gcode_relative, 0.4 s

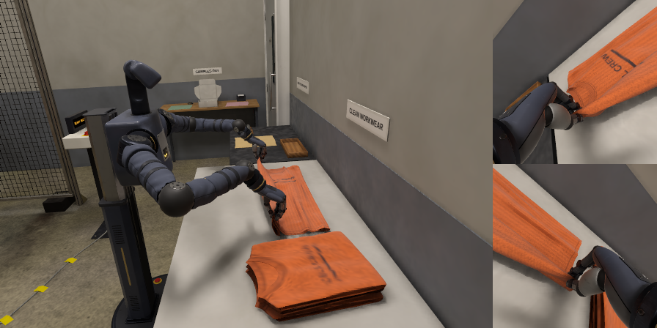R 550 -242 903, 1 0 -100, 100 0 1, 1, tips 16 34 125, 22 49 125, 7 51 126, -13 47 122, -28 49 110. L 552 373 903, 1 -1 -100, -100 0 -1, 0, tips 16 -37 126, 23 -52 126, 3 -51 125, -13 -47 122, -28 -49 109. Base. Camera 415 -1249 1499, 3 93 -36, 100 -6 -5

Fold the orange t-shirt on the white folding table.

T1 G91 G1 X-25.0 Y-0.3 Z-8.6 A0.2 B-0.3 C-0.1 S0.0
T2 G91 G1 X-23.9 Y0.3 Z-8.7 A0.0 B-0.9 C0.0 S0.0
